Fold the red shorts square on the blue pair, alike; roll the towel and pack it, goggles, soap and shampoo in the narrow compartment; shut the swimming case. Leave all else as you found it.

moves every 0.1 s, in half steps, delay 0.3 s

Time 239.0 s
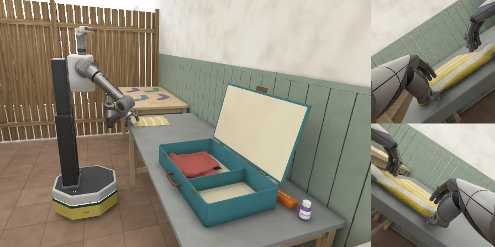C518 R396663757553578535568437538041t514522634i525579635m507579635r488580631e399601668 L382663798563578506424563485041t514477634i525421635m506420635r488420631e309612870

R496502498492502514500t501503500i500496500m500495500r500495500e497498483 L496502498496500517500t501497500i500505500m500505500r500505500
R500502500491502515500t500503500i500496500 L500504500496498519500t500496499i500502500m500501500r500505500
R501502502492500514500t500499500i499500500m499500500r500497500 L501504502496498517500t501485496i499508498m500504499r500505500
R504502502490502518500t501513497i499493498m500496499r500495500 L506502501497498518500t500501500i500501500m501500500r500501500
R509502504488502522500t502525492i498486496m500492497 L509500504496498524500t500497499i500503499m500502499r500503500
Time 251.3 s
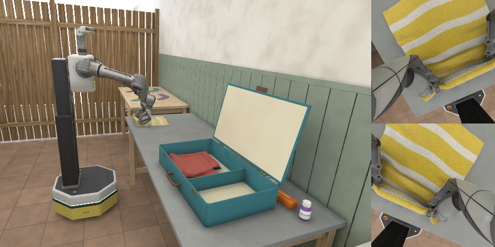C518 R406663761430571489568570520001t516536635i526553635m506554636r489551631e419563683 L391663802439570464435429472000t516462635i526447635m508447636r489449631e342584872

R486500497508496476500t507549473 L487498494510504478500t507450472
R492500498505498485500t507549473 L491500496506502487500t507450472
Rt507549473 Lt507450472
Rt507549473 Lt507450472
Rt507549473 Lt507450472
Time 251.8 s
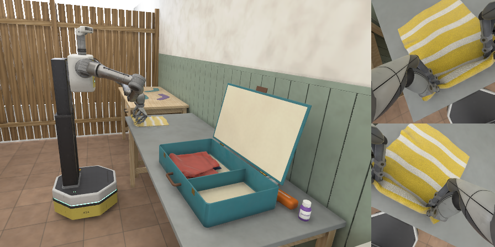C518 R403663760449586492582551527001t516537635i526553635m506555637r489551631e417566677 L388663800456586473420449469000t516462635i526447635m508447636r489449631e335587876

R499498498502498499500t507548474 Lt507451473m497514491
R499498498505496490500t505540481i494481490m500489493r500505501 L500498500504502488500t505460481i494518491m498508494r500495501
R500498500508494476500t501515494i498502499m501506498r500516501e495514492 L500498500508506476500t501486494i499496500m499492498r500484501
R502498503510492470500t498491499i501521501m500516499r500520500 L502498499512508471500t498511499i499480500m499481499r500479501
R505502504510492470500t498485500i500521501m499519499r500520500 L506502501514508470500t497517499i500479500m499484499r500478500
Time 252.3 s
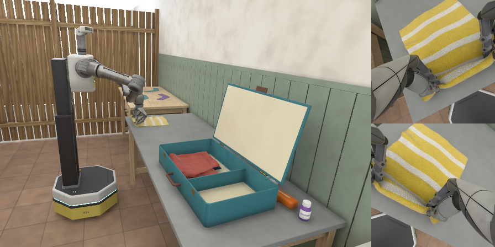C518 R403663760453588493583547529002t516537635i526554636m506556637r489552631e417567676 L388664801459588475417453469000t516461635i526446636m508446636r489448632e334587876

R504506502508494479500t497483500i498519498m499518499r500513499 L506506501508506479500t497520500i499479498m499481500r500488499
R500508500i498508498m500508499 L503508501t499509500i498485498m499486500
R499508498t500498500i499501499r500502500 L500508500t500501500m499489500
R500508500m500498500 L497508499502500499500m500492502
Rt501506500i501500500m500501500r500498500 L497508499
